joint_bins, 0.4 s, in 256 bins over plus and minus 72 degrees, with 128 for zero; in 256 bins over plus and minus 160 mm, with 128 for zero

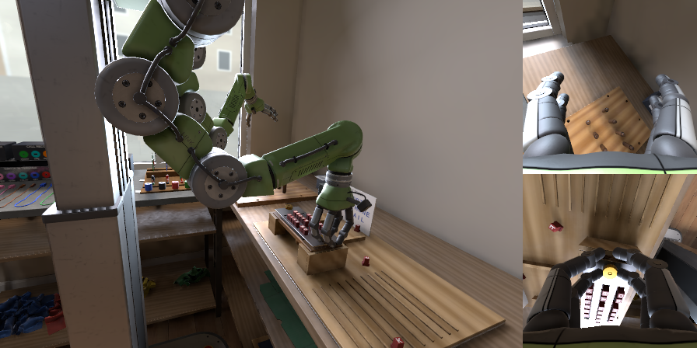R joints -5 -31 60 78 128 137 -59, 411 -170 103, 1 0 -100, -98 -22 -1, 10, tips 19 -14 145, 18 12 144, -18 18 146, -18 -19 147. L joints 42 4 35 103 146 109 -106, 499 572 352, 59 52 -62, 78 -57 26, 126, tips 18 74 147, 18 -74 147, -18 -74 147, -18 74 147. Torso joints 763. Base. Camera 26 -619 425, 36 89 -27, 93 -36 5

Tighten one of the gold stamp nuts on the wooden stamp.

126 130 117 141 122 136 209 0 128 141 123 128 110 120 128 111 119 128 145 119 128 128 128 128 128 128 128 255 128 128 128 128 128 128 128 128 128 128 128 128 128 128 128 128
